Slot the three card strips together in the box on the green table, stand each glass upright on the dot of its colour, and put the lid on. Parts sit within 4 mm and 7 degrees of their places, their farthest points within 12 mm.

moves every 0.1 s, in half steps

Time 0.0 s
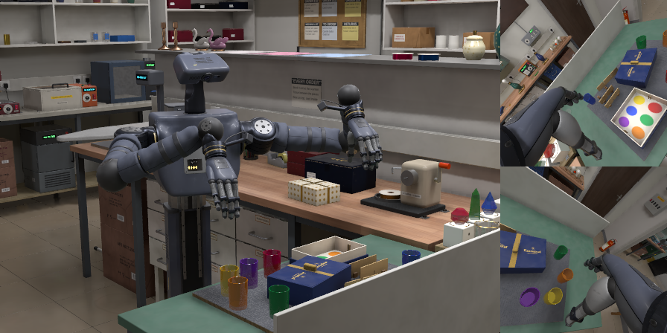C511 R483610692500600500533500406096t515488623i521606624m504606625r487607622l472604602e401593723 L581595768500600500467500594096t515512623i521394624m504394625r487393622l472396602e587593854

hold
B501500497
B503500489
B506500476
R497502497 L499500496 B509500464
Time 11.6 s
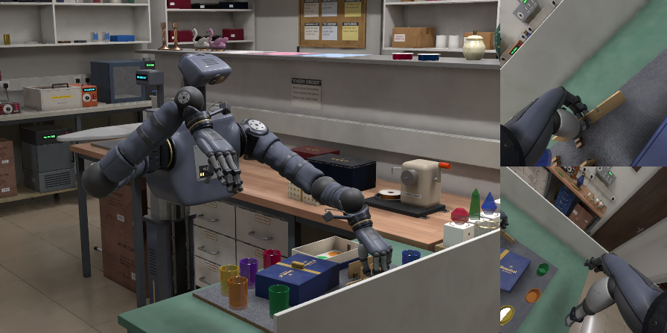C511 R481585658500600500568500426096t515488623i521606624m504606625r487607622l472604602e402587678 L580661694500600500446500584000t516458623i522444623m504444622r490460566l479461560e559624794

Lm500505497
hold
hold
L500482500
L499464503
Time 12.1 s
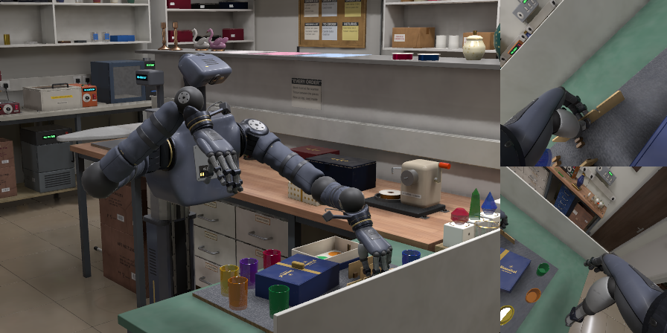C511 R481585658500600500568500426096t515488623i521606624m504606625r487607622l472604602e402587678 L580660694500600500446500584000t516459623i521444623m504446621r490460566l479461560e559624794

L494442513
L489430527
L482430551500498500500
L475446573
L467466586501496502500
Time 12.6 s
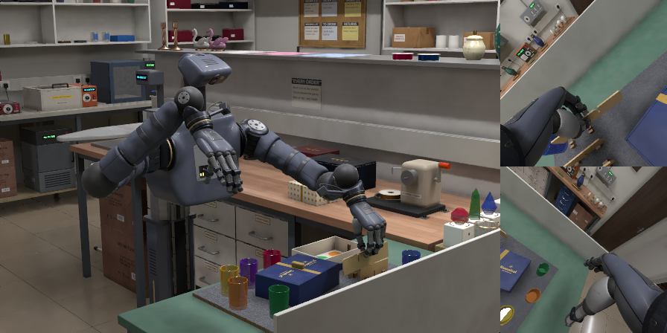C511 R481585657500600500568500426096t515488623i521606624m504606625r487607622l472604602e402587678 L576644704500600499445501583000t516459623i521444623m504446621r490460566l479461560e564622801

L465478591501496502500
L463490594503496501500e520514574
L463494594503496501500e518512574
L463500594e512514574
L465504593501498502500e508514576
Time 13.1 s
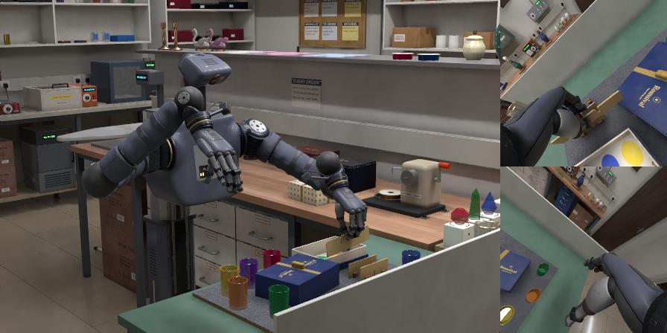C511 R481585658500600500568500426096t515488623i521606624m504606625r487607622l472604602e402587678 L568640725500600499442501581000t516459623i521444623m504446621r490460566l479461560e569626820

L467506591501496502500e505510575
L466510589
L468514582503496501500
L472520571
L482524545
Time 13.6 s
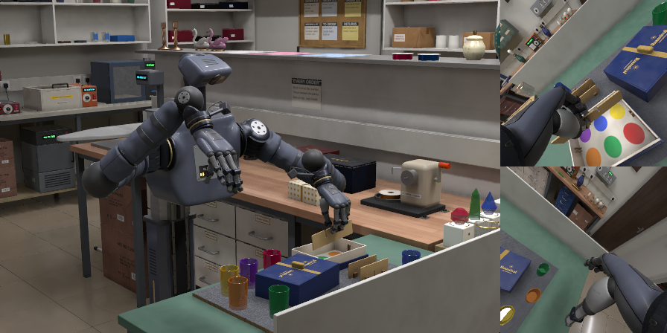C511 R481585658500600500568500426096t515488623i521606624m504606625r487607622l472604602e402587678 L559643750500600499439500579000t516459623i521444623m504446621r490460566l479461560e569628840

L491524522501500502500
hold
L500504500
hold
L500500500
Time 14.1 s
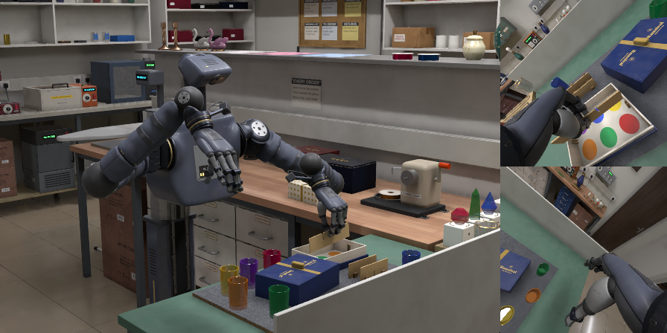C511 R481585658500600500568500426096t515488623i521606624m504606625r487607622l472604602e402587678 L558646753499600500439500579000t516459623i521444623m504446621r490460566l479461560e569629843

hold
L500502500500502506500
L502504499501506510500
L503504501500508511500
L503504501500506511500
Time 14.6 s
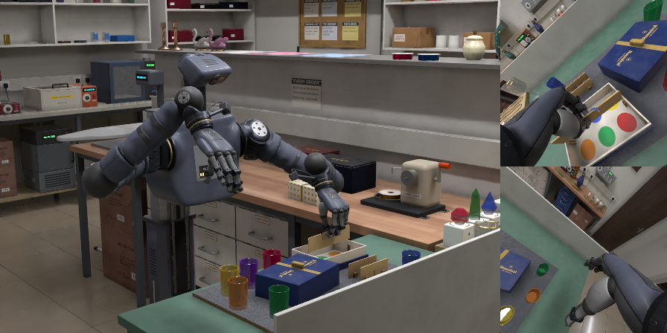C511 R481585658500600500568500426096t515488623i521606624m504606625r487607622l472604602e402587678 L558647753492600500443496582000t516459623i521444623m504446621r490460566l479461560e569629845

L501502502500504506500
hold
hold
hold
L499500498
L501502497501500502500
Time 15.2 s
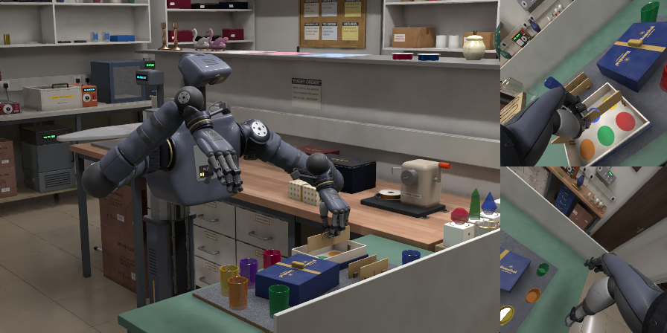C511 R481585658500600500568500426096t515488623i521606624m504606625r487607622l472604602e402587678 L558648753491600500444494583000t516459623i521444623m504446621r490460566l479461560e569629846

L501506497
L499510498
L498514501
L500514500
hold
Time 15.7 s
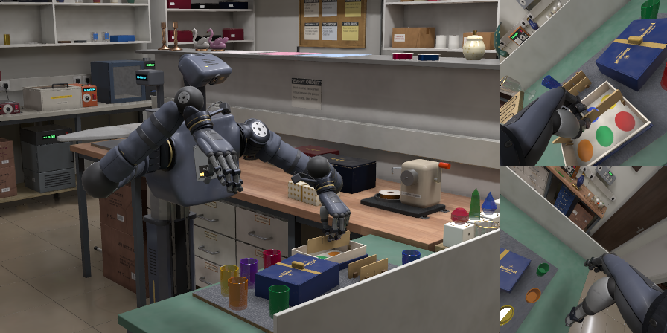C511 R481585658500600500568500426096t515488623i521606624m504606625r487607622l472604602e402587678 L558650753490599500444494583000t516459623i521444623m504446621r490460566l479461560e568630846

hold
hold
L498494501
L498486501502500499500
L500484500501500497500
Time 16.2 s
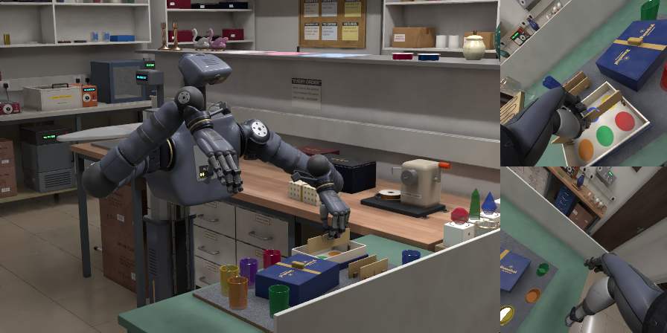C511 R481585658500600500568500426096t515488623i521606624m504606625r487607622l472604602e402587678 L558649753490600501444494583000t516459623i521444623m504446621r490460566l479461560e568629845

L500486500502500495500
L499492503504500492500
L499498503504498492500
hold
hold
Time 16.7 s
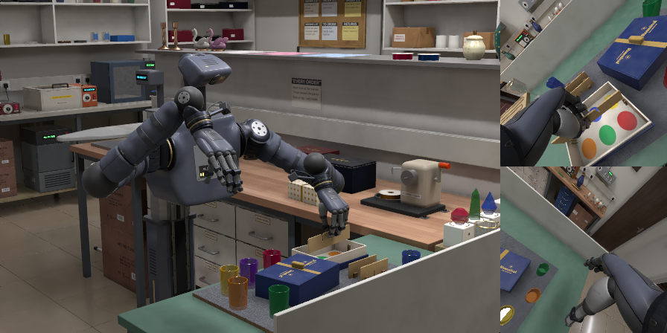C511 R481585658500600500568500426096t515488623i521606624m504606625r487607622l472604602e402587678 L558647753495600503443495582000t516459623i521444623m504446621r490460566l479461560e569629843

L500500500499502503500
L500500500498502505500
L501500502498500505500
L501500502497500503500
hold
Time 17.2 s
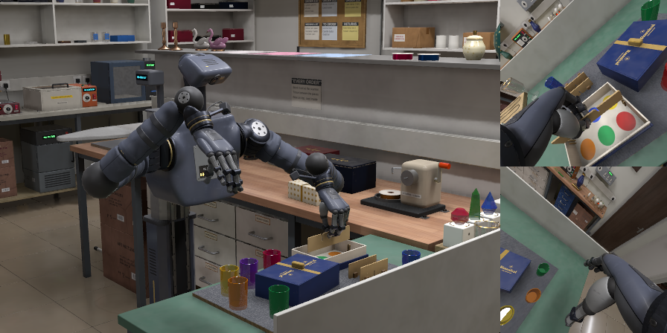C511 R481585658500600500568500426096t515488623i521606624m504606625r487607622l472604602e402587678 L558647753492600501444495583000t516459623i521444623m504446621r490460566l479461560e569629845

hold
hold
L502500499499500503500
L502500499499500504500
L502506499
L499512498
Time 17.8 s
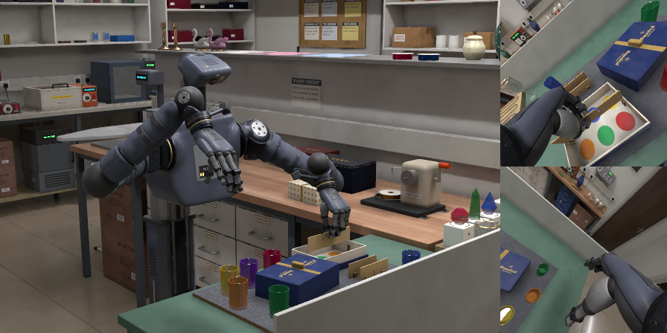C511 R481585658500600500568500426096t515488623i521606624m504606625r487607622l472604602e402587678 L558648753490599501444494583000t516459623i521444623m504446621r490460566l479461560e568629845

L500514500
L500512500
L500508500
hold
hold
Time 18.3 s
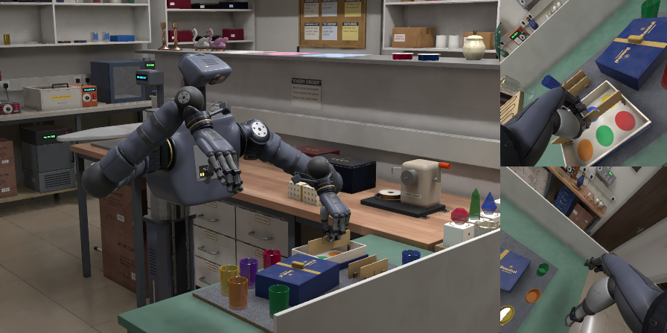C511 R481585658500600500568500426096t515488623i521606624m504606625r487607622l472604602e402587678 L558651753490599501444494583000t516459623i521444623m504446621r490460566l479461560e568630846

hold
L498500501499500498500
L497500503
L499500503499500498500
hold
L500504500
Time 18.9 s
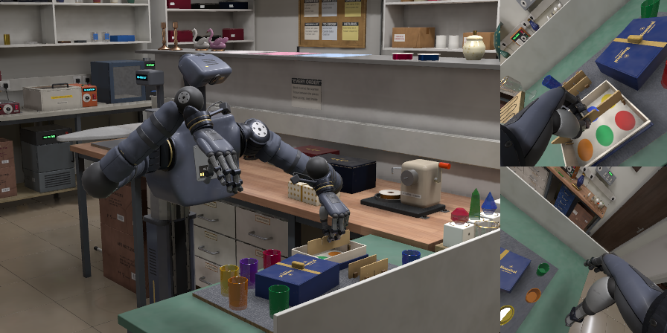C511 R481585658500600500568500426096t515488623i521606624m504606625r487607622l472604602e402587678 L558651753491600500444495583000t516459623i521444623m504446621r490460566l479461560e568630847

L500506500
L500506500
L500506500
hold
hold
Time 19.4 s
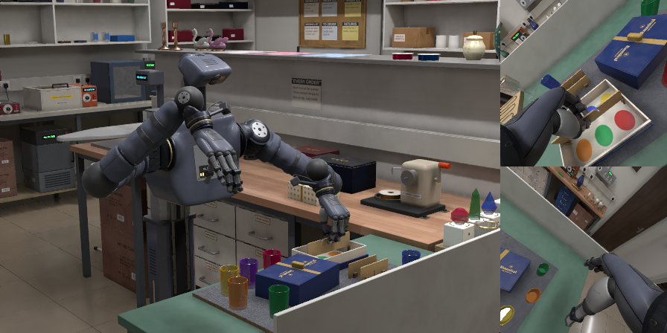C511 R481585658500600500568500426096t515488623i521606624m504606625r487607622l472604602e402587678 L558652753491600500444495583000t516459623i521444623m504446621r490460566l479461560e567630847

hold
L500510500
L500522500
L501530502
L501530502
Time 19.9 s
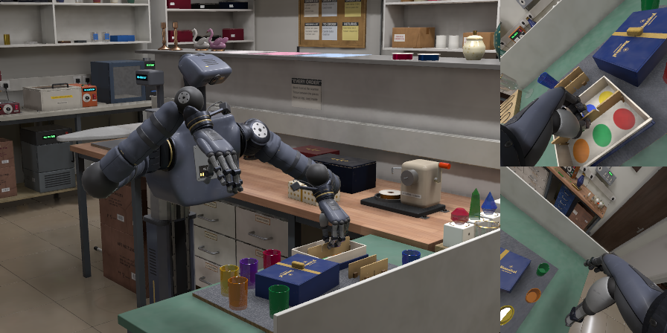C511 R481585658500600500568500426096t515488623i521606624m504606625r487607622l472604602e402587678 L558657753491600500444495583000t516459623i521444623m504446621r490460566l479461560e566632848

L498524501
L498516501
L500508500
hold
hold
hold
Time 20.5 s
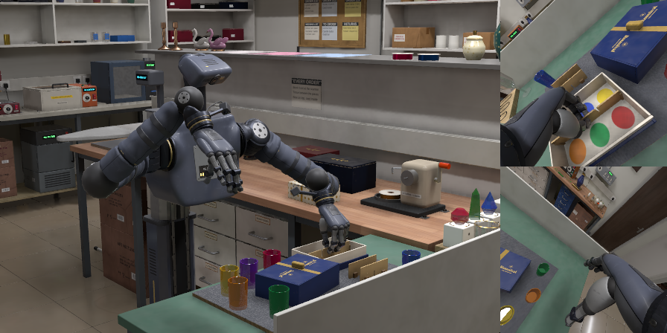C511 R481585658500600500568500426096t515488623i521606624m504606625r487607622l472604602e402587678 L558660753491600500444495583000t516459623i521444623m504446621r490460566l479461560e565633849

L500502500t500496499i500502499m500502499
Lt501500500i500501500m500501500
Lt500502500i500498500m500498500
L500500500t500503500i500497500m500497500
L500486500t500504500i500496500m500496500
L500466500t500508501i500494501m500494502
L507452491t499509501i501495502m501494503
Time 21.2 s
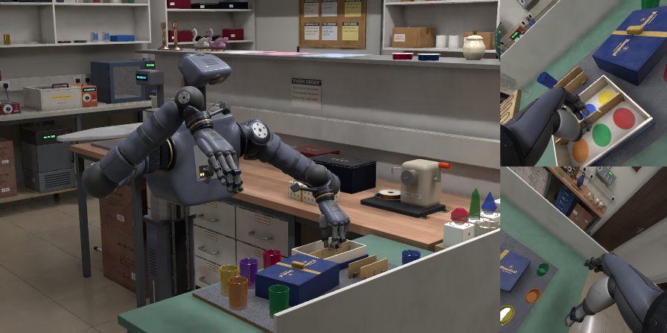C511 R481585658500600500568500426096t515488623i521606624m504606625r487607622l472604602e402587678 L558656753491600500444495583011t516465624i521438624m504440622r490460566l479461560e566632849

L518450479501498497500i502496502m502494503
L538462457501494496500t499505500m502496502
L554478438500490494500i502498500
L561492427499490492500i501499500m501498501e507490432
L561500427501490491500
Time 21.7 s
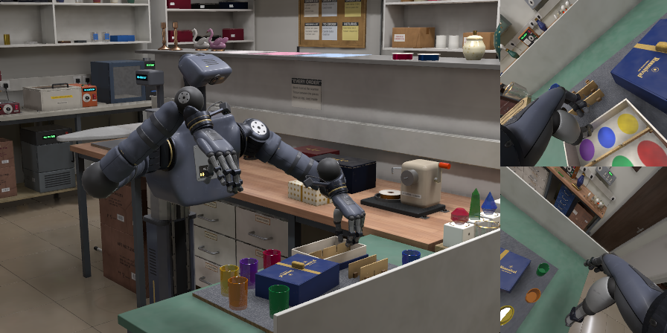C511 R481585658500600500568500426096t515488623i521606624m504606625r487607622l472604602e402587678 L570649739496600500438497579022t515472624i524435625m506435625r490460566l479461560e569629834

L557504435501492491500
L548508445500492494500
L533512463
L519516481499498496500
L508510493
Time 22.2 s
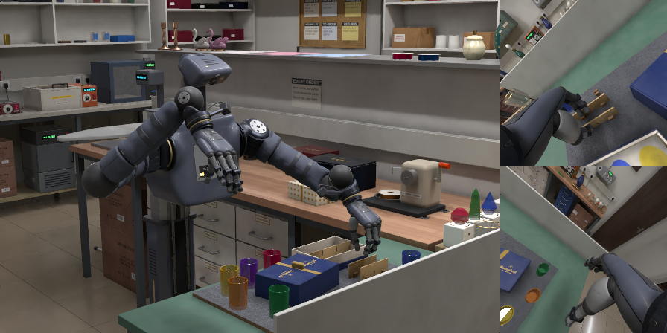C511 R481585657500600500568500426096t515488623i521606624m504606625r487607622l472604602e402587678 L579651728500600501435499576022t515472624i524435625m506434625r490460566l479461560e568628823

L502504499
hold
hold
hold
L500510500t500498500i500503500m500502500
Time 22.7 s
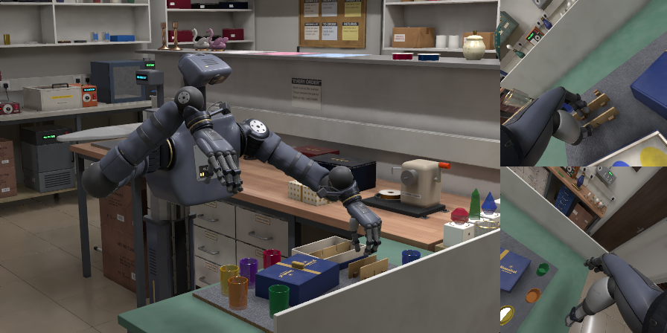C511 R481585658500600500568500426096t515488623i521606624m504606625r487607622l472604602e402587678 L580652728500600500435500576022t515472624i524435625m506434625r490460566l479461560e568629823

L500520500498498501500i500502500m500501500
L500528500t501492499i499504499m500504499r500500498l500500498
L498528501t500499500i500501500m500501500r500500501l500501500
L498526501t500494499i500504499m500504499r500500499l500500499
L500520500t499502501i501500501m500500501r500500501l500500501
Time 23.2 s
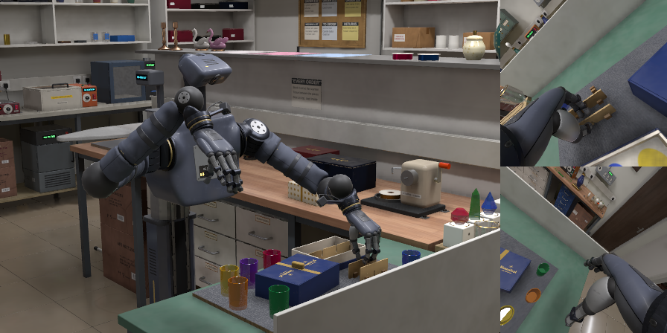C511 R481585658500600500568500426096t515488623i521606624m504606625r487607622l472604602e402587678 L580659728500600500434500575013t515466623i524439625m506438625r490460565l478461559e567631824

L500512500t500497499i500501499m500502499l501500500
Lt500503501i500498501m500499501
Li500499500
hold
Lt500495501i498503500m498504501
Lt501489498i498507498m499507497
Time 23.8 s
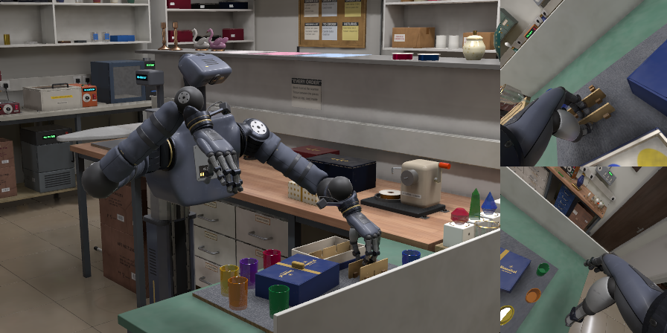C511 R481585658500600500568500426096t515488623i521606624m504606625r487607622l472604602e402587678 L580660728500600500434500575012t515466625i523439626m505439626r490460566l479461559e566632825

Lt502487497i498507498m499507497
Lt502485496i499507498m499507497
Lt502487496i499507497m499507496
Lt502486494
Lt502483492
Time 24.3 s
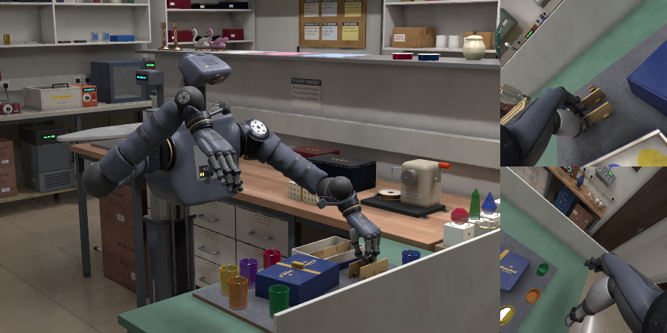C511 R481585658500600500568500426096t515488623i521606624m504606625r487607622l472604602e402587678 L580660728500600500434500575000t516457623i521444624m504444623r490460566l479461559e566632825

hold
Lt502483492m501507497
hold
hold
L500480500
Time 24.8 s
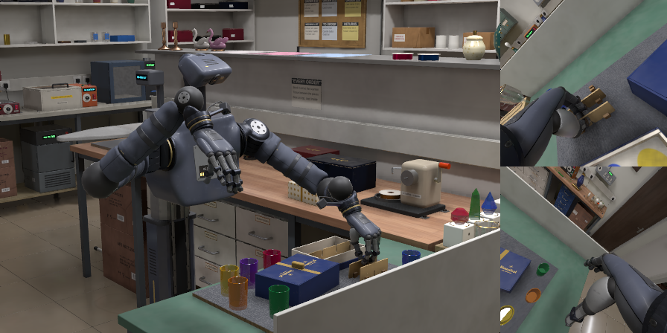C511 R481585658500600500568500426096t515488623i521606624m504606625r487607622l472604602e402587678 L580660728500600500434500575000t516456622i522444624m504444623r490460566l479461559e566632825

L499460503500502500500
L492442507500514500500
L483438512499526498500
L480448516497534499500
L477466519498538501500
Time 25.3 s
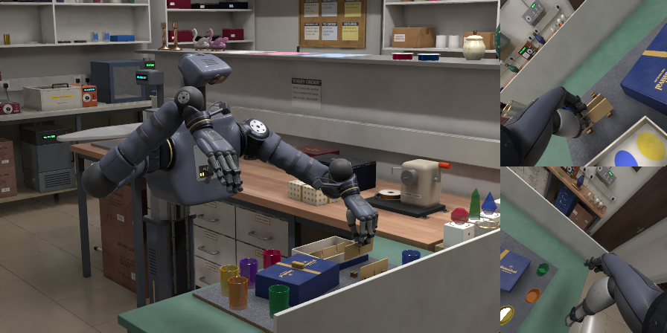C511 R481585658500600500568500426096t515488623i521606624m504606625r487607622l472604602e402587678 L576646730501600499450501587000t517456622i522443624m504445623r490460566l479461559e570627827

L477478519498538501500
L476486517498538501500
L476492517498538501500e508486529
L476492517498540501500
L477494519498540501500
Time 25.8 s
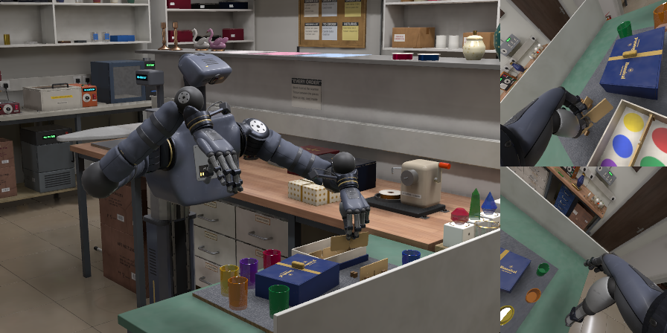C511 R481585658500600500568500426096t515488623i521606624m504606625r487607622l472604602e402587678 L570643735500600497484503599000t517456622i522443624m504445623r490460566l479461559e572624834

L477498519498538501500
L477498519498538501500
L476498517498538501500
L478500516498538501500
L477502519498538501500
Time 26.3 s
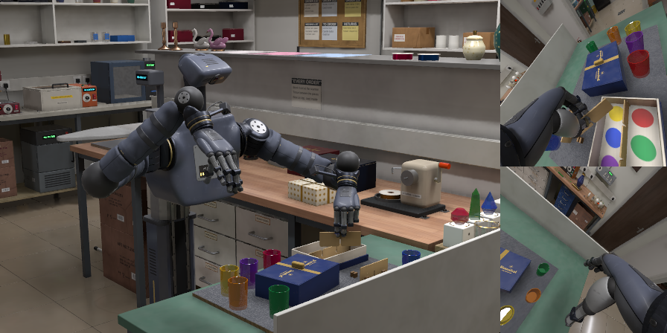C511 R481585658500600500568500426096t515488623i521606624m504606625r487607622l472604602e402587678 L564642740499600495520505598000t517456622i522442624m504445623r490460566l479461559e572623839

L477500519498540501500
L477500519499540503500
L478500516499538503500
L478502516498538501500
L476502517500538500500
